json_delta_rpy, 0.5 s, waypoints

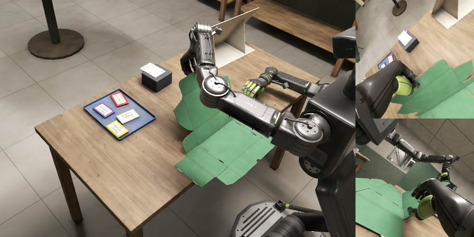R 446 -96 874, -11 80 -59, -9 58 81, 30, tips 15 24 125, 21 69 126, 4 70 126, -12 70 121, -28 72 109. L 596 137 1047, -39 0 -92, -92 2 39, 0, tips 16 -40 124, 21 -52 126, 5 -52 125, -12 -51 122, -28 -51 109. Base. Camera -222 1030 1921, 52 -51 -69, -66 -75 5

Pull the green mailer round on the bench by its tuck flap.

{"right": {"position": {"x": 0.0, "y": -0.3, "z": -0.2}, "thumb": {"thumb_x": -0.2, "thumb_y": -0.1, "thumb_z": -0.6}, "index": {"index_x": 0.0, "index_y": 0.2, "index_z": 0.0}, "middle": {"middle_x": 0.3, "middle_y": -0.8, "middle_z": -0.7}, "ring": {"ring_x": 0.0, "ring_y": -0.1, "ring_z": 0.0}, "little": {"little_x": -0.1, "little_y": 0.0, "little_z": 0.0}}, "left": {"position": {"x": -0.6, "y": 0.0, "z": -0.5}, "rotation": {"roll": 0.0, "pitch": 0.1, "yaw": -0.1}, "thumb": {"thumb_x": 1.0, "thumb_y": -20.2, "thumb_z": -8.0}, "index": {"index_x": -1.1, "index_y": 12.6, "index_z": -5.1}, "middle": {"middle_x": -1.2, "middle_y": 1.0, "middle_z": -0.8}, "ring": {"ring_x": 0.2, "ring_y": 2.5, "ring_z": -1.3}, "little": {"little_x": 0.8, "little_y": 1.9, "little_z": -1.5}}, "base": {"forward": 0.2, "left": -0.1, "turn_left": 0.0}}
